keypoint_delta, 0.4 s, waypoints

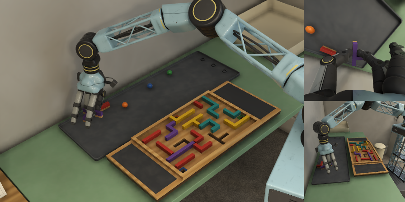R -305 1142 1442, -6 99 -9, -41 -10 -91, 9, tips 0 -16 176, 30 106 171, 0 16 178, -30 110 168. Base. Camera 1231, -4 61 79, 100 7 0

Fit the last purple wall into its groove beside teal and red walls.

R581489473490499490480499521t500505498i500496503m500492497r500493504 B500500500
